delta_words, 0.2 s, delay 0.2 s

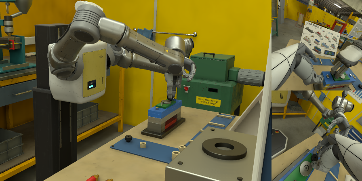R 156 352 1348, 0 100 0, 21 0 98, 22, tips 15 31 134, 27 70 135, 6 69 136, -11 47 60. L 215 304 1465, -34 58 -74, -91 0 42, 30, tips 13 -18 134, 16 -83 135, 7 -47 80, -11 -43 71. Base. Camera 484, 1 24 97, 100 -3 0

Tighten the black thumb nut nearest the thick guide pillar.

R right 0 ccw 48 open 15t499494500i499507500m501509499r501497509 L right 0 open 1t500501500m500499500r500500500 B500500500
